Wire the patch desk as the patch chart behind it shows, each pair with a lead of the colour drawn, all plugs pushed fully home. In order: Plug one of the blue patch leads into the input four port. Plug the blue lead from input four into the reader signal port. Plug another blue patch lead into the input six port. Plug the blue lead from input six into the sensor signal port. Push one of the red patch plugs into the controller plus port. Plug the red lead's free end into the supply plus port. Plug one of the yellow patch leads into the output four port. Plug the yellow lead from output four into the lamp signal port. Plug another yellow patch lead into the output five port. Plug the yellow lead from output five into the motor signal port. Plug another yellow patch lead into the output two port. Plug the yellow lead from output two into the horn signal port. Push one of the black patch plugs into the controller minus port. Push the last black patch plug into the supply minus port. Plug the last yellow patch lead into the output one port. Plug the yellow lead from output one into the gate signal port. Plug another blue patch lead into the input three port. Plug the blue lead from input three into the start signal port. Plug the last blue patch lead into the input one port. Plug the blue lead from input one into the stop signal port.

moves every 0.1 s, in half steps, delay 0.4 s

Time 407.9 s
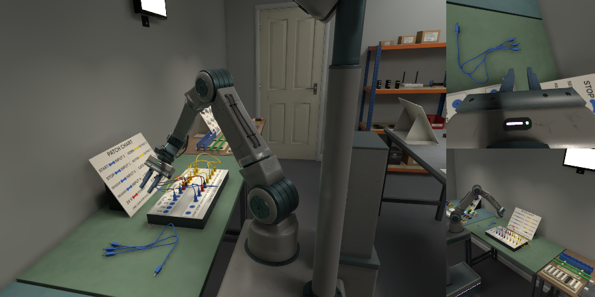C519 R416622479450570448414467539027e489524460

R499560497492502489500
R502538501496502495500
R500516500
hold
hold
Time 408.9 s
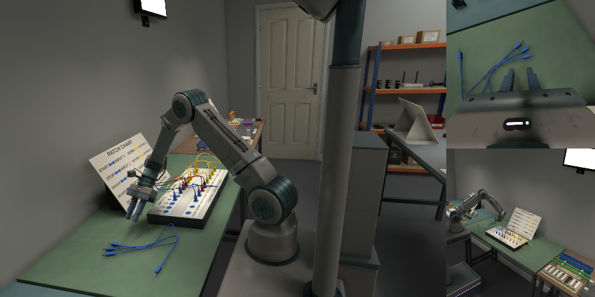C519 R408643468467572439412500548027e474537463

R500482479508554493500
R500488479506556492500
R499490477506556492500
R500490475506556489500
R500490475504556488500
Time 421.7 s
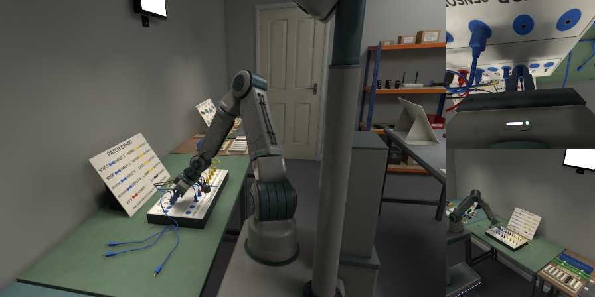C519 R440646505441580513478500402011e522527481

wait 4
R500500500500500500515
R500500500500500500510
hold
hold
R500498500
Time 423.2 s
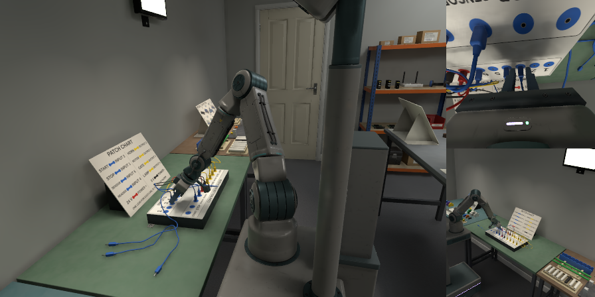C519 R440645505442580513478500403021e523526480

R504450497509496500500
R489452487518486496500
R473458474525472491500
R461468462530460486500
R460484461533452481500
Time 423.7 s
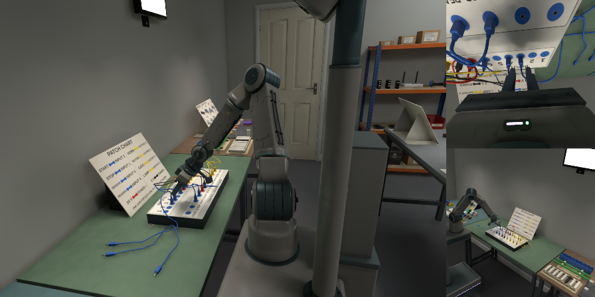C519 R444633504442580515478502403027e533520474

R462494464534450477500
R464500465535450476500
R466502466537450477500e443488459
R466504466536450478500e437488451
R464502465538450479500e442490451
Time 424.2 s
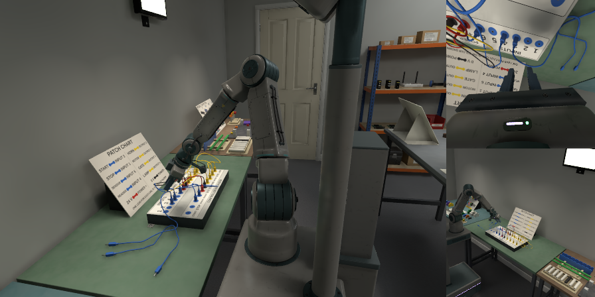C519 R436625497447583517512528405027e525515464

R466504466537452481500
R468504465539454482500
R468504467538454484500
R467504464539452486500e462500469
R466506466541452487500e469506486
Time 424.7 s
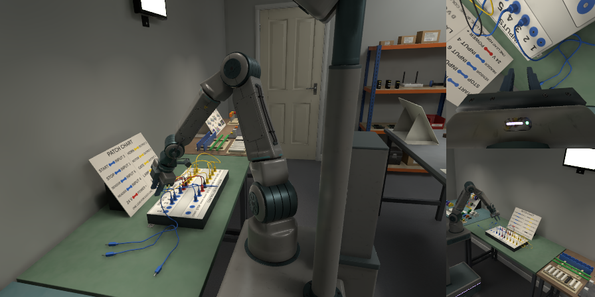C519 R426626487455586524560549436027e510512453

R464504465542450488500e473508495
R462504464542448488500
R463504463540450492500
R463506463541452495500e480518526
R463506463540450496500e482526547
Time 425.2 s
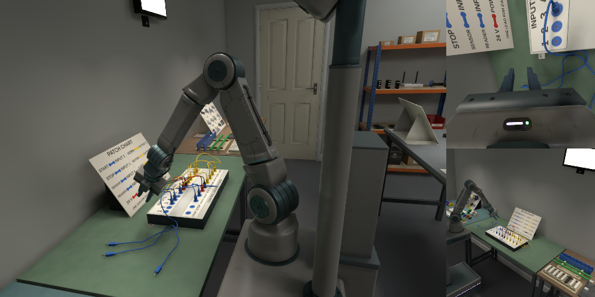C519 R417627478454582534584553489027e500513446

R462506464539450498500e481528549
R461510462539448498500e475532548
R460516461538446500500e470536548
R460522463536446501500e469540542
R464532465536446501500
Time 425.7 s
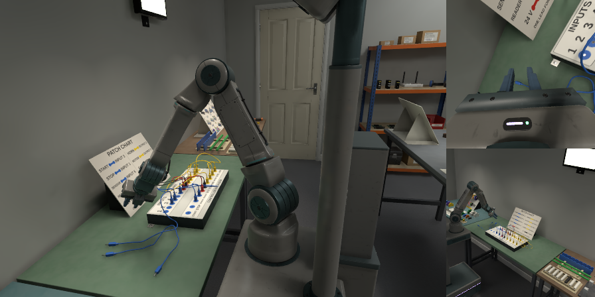C519 R407629468441571539579540547027e494518453

R469544468534446500500
R475560474530446498500
R483572484522456496500
R493576492513472493500
R499564497505488496500
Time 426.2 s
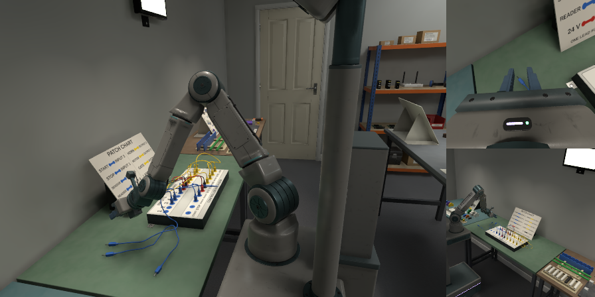C519 R397635458424559528544515589027e485529464

R502544501501496498500
R502524501
R500510500
hold
hold
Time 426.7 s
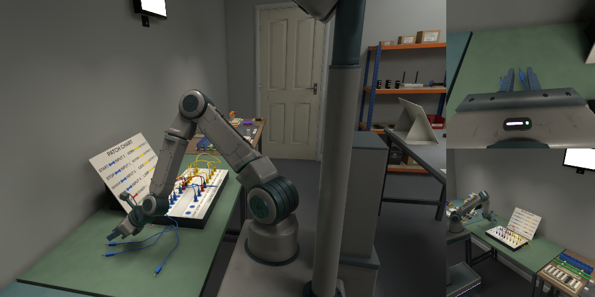C519 R394653455420559514518500598027e476543474

hold
R498500499500494500500
R495502502500480500500
R494504503500472500500
R495504504500470500500
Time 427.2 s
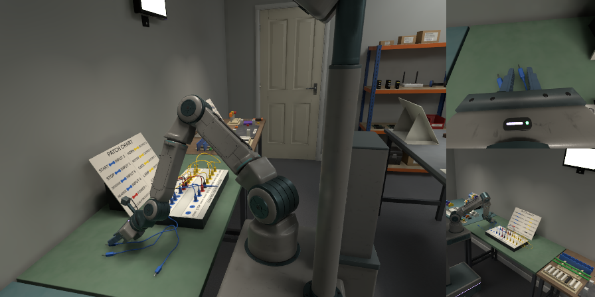C519 R394655455420559514517500598027e476545474

R496506503500476500500
R499508502500488500500
R500512500
R498510499
R500512500
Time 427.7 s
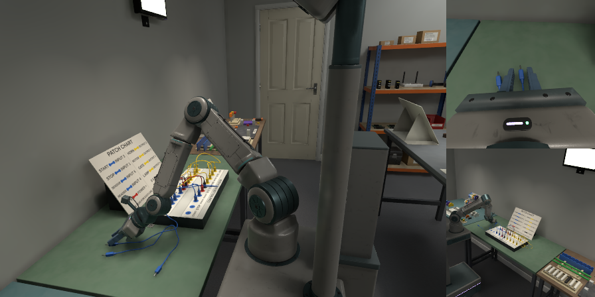C519 R392656456419559497496500600027e482548483

R502512501
R500512500e493508501
R500510500e494506499
R500510500e495508502
R500500500e502500501
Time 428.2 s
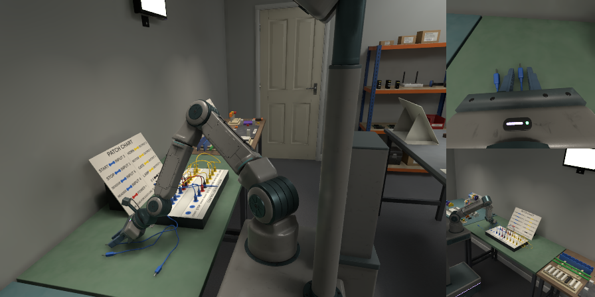C519 R392659456419559496495500600027e481551484

hold
hold
hold
hold
hold
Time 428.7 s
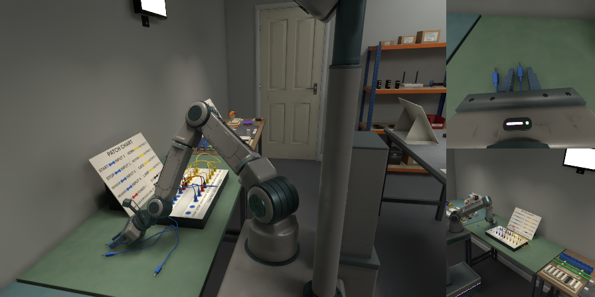C519 R392659456419559496495500600027e481552485

R499500497500498500473
hold
R499500502500500500500
hold
hold
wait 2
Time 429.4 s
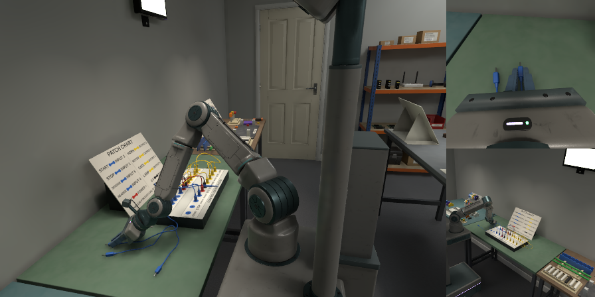C519 R392660455419559495494500600011e481552485

R501482498502500501500
R501458498506496505500
R500426500516486513500
R501406503527474517500
R502404501539464520500e549442485
R500414500545458521500e545454487
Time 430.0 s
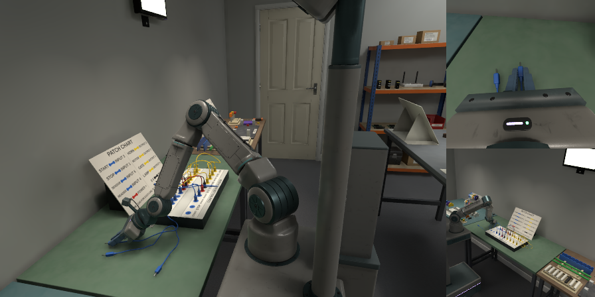C519 R392655455418558495493498600011e482549484

R498424499549456523500e543464491
R502428501550458522500e542470493
R507432504551462520500e542468488
R514436507553464519500e541464483
R526444511554466517500e544462476
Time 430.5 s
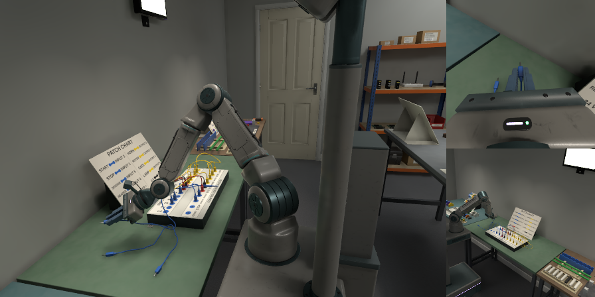C519 R392632456412545486466460585011e494535480

R539454516556468514500
R550466522558468510500
R557476525561470509500
R559488529561470505500
R562496528560470502500
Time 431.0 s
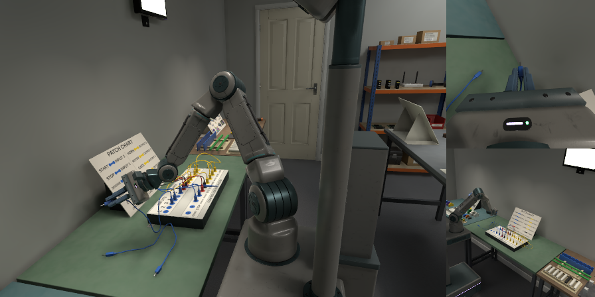C519 R398616458411540477454421539011e506525474

R560502527558470501500
R560504527559470499500
R560504527560470498500
R559502526559470495500
R557504525560470493500
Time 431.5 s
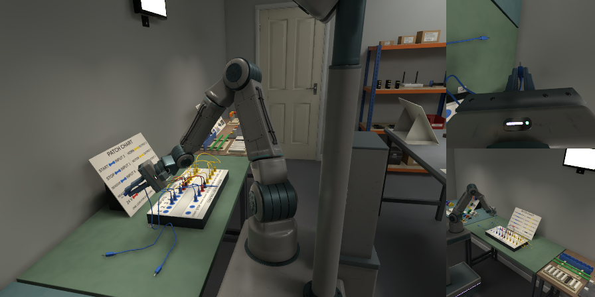C519 R414613465416549478456413477011e517516464

R556504527558470492500
R555504524557468490500
R555504524559468486500
R551504523558468485500
R549502523555468481500
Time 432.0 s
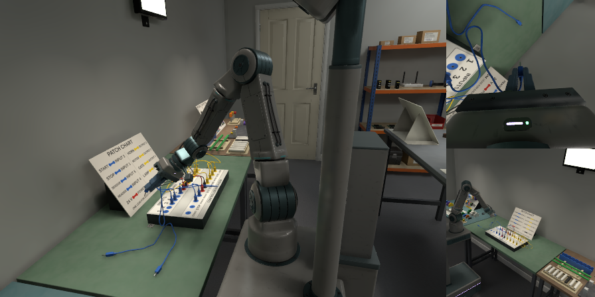C519 R430614473424563486467444424011e522509450

R549506523554468479500
R551510523553466476500
R559520526547464475500
R564534529536466478500
R556556527508478493500
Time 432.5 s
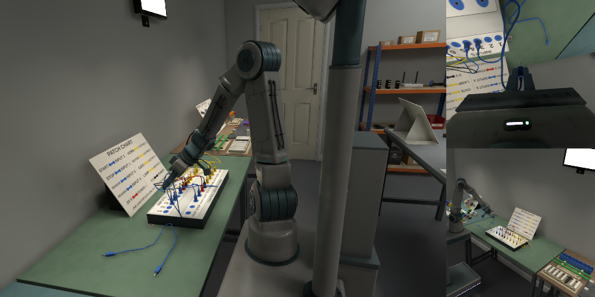C519 R444615479437577502491495401011e525505436

R542574520479492505500e512524615
R523576512469502508500e514536627
R509564505471506507500e513538609
R501548498483506502500
R500536500
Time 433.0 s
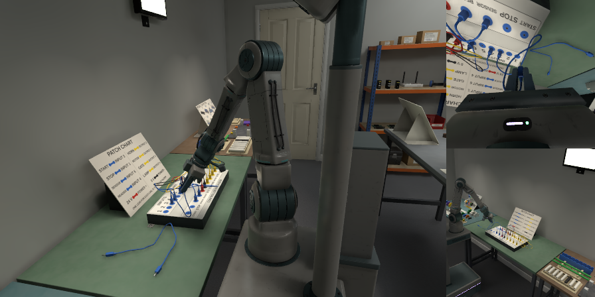C519 R459627485444583502515513402011e526507445

R500524500500500500500
R500514500
R500506500
hold
hold
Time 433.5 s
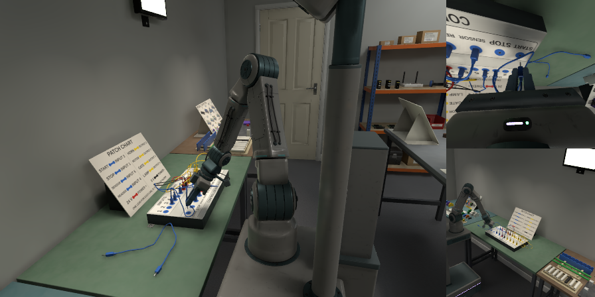C519 R460639486442581493512500401011e528515465

R500500500
hold
hold
R506498501
R513498505
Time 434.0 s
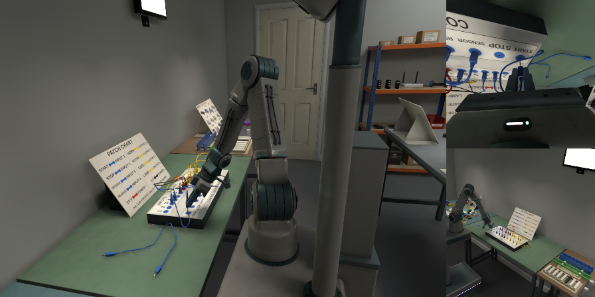C519 R460640486442581493512500401011e528515466

R518496505
R517498507
R510512503
R502524501
R488520496
R475506491
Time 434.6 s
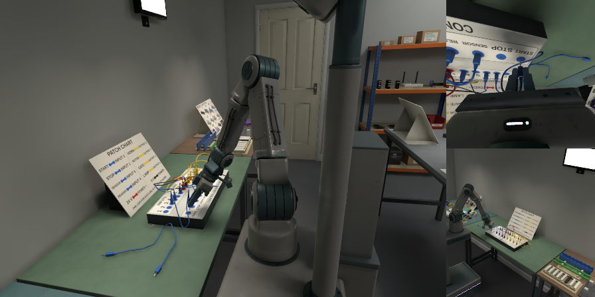C519 R463639487442581493512500401011e529514464

R466502487
R467502489
R480500494
hold
hold
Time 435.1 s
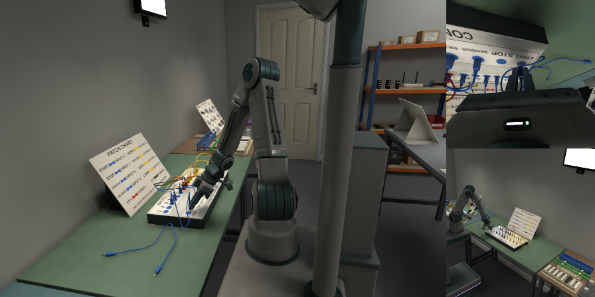C519 R460643486442581493512500401011e528517469

hold
R509498505
R519496508e514496494
R518496505
R508498502
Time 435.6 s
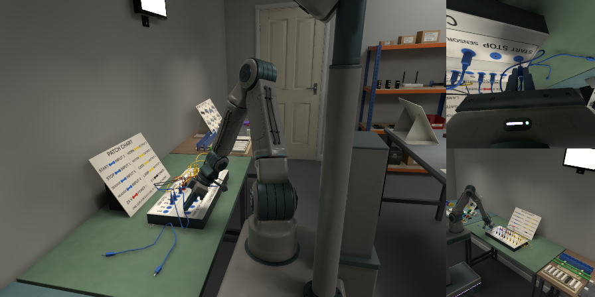C519 R457643485442581493512500401011e527517469

hold
hold
hold
hold
hold
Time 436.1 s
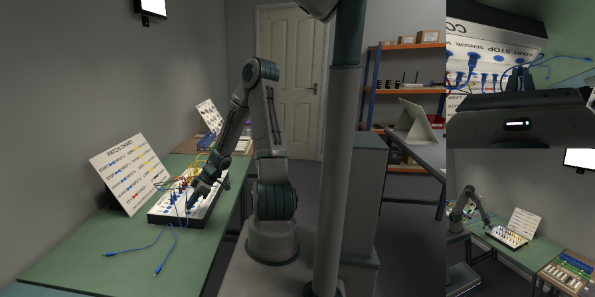C519 R460642486442581493512500401011e529517468

R499504502
R500510500
R500512500
R502512501
R502514501
R502514501
R502514501
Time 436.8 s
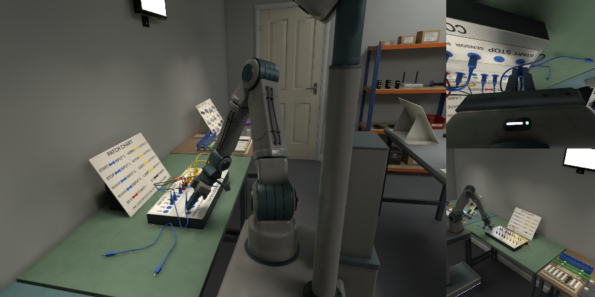C519 R460643486441581493513500401011e530518471

R502518501
R501520503
R501518503
R499500502
R499500502500502496500
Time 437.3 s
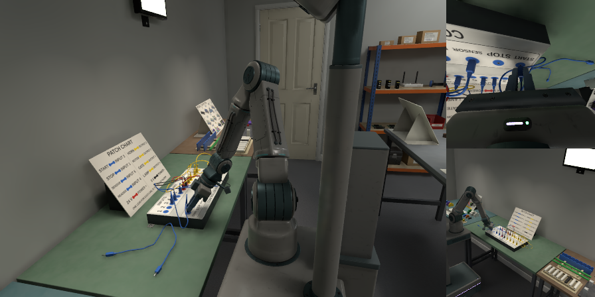C519 R460646486441580493513500401011e531521474

hold
hold
hold
hold
R500500500500500500500
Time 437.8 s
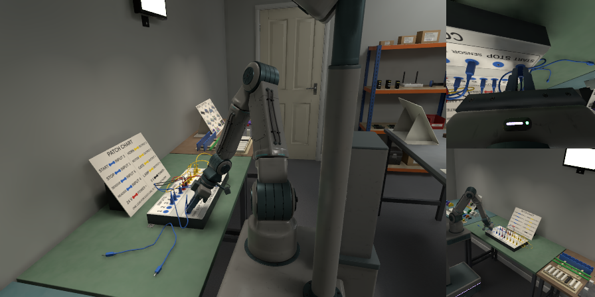C519 R460646486441581493512500401011e530520474

hold
hold
hold
R500500500500500500514
R500500500500500500505
hold
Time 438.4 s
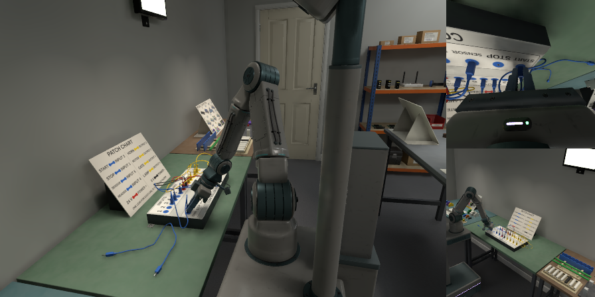C519 R460646486441580493512500401011e530520474

hold
R500500500500500500484
hold
hold
hold
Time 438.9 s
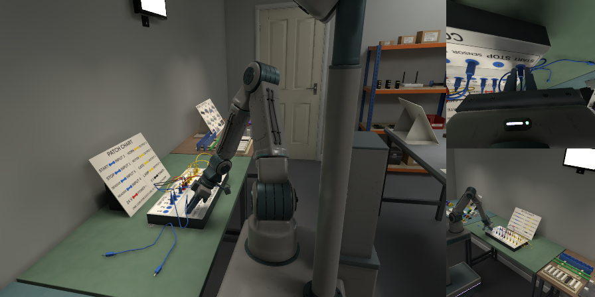C519 R460646486441580493512500401016e530520474

R500502500
R500506500
R502510501501500498500
R502514501
R501518503
R499500502500500500500
R499500502499500497500
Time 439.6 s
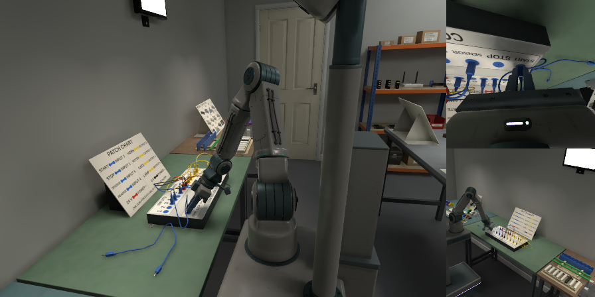C519 R460646486440580493512500401011e531521474

hold
hold
hold
hold
R499502502501500498514
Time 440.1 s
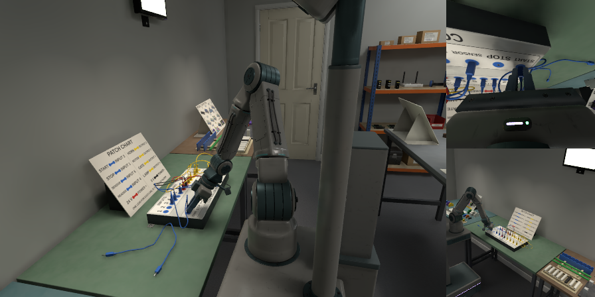C519 R460646486441580492513500401011e531521474

R501502503501500498510
R500500500
hold
hold
R502494501
R504486500
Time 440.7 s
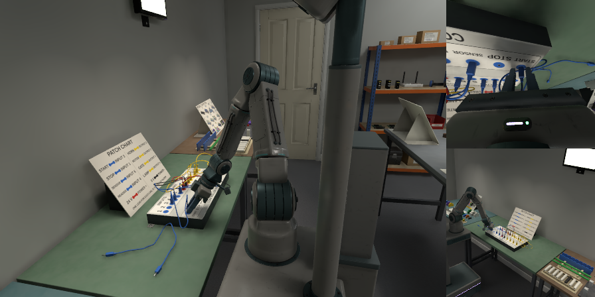C519 R460646486441581493513500401021e530520474

R509476500
R511466501
R512456502
R513450500501500498506
R507450499508498497500
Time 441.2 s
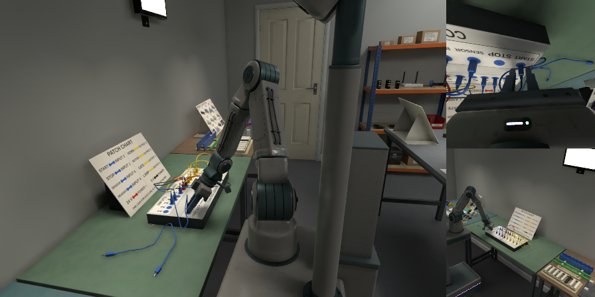C519 R460644486441581493512500401021e530519472

R496452498517498498500
R469454490516504499500
R442458481510514503500
R424472478496532507500
R422488477484550510500
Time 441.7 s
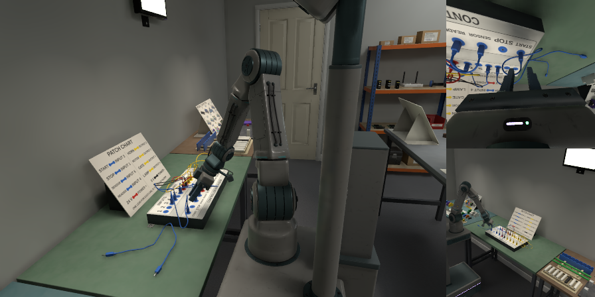C519 R463630486442582498513506401027e528509451

R426500477473556508500e482506518
R432502478468556506500
R437502483464556504500
R440504482462552503500
R444504482460550504500
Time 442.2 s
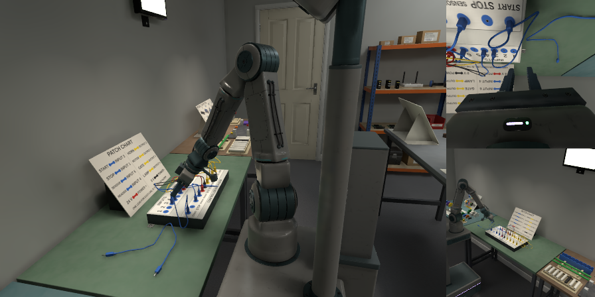C519 R444625480440579512480499402027e523507445

R448504484460548504500
R448504484458548503500
R447504481453548503500
R449502480452546502500
R454502480452542502500
